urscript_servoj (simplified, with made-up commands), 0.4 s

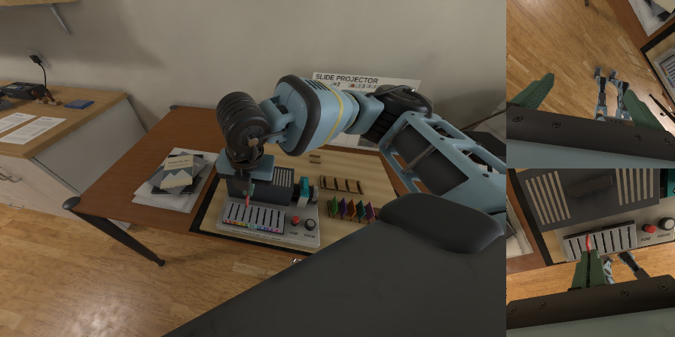R joints 113 34 -82 122 -93 100 -57, 411 -123 172, 9 -6 -99, -58 -81 0, 2. L joints 150 58 -86 107 -60 115 -123, 397 304 401, 0 0 -100, 0 -100 0, 110. Torso joints 419. Base. Head -24 47. Camera 180 -33 521, 62 -28 -73, -41 -91 0
right: servoj([1.9784, 0.5964, -1.4295, 2.1312, -1.6210, 1.7440, -1.0005])
right: rq_move(250)
left: servoj([2.6145, 1.0044, -1.4949, 1.8663, -1.0545, 2.0110, -2.1472])
left: rq_move(0)
set_torso([0.419])
set_base([0.000, 0.000, 0.0000])
set_head([-0.4231, 0.8244])

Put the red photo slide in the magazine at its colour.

right: servoj([1.9107, 0.4456, -1.4945, 2.0023, -1.7341, 1.6873, -0.9828])
right: rq_move(247)
left: servoj([2.6142, 1.0045, -1.4949, 1.8671, -1.0539, 2.0101, -2.1465])
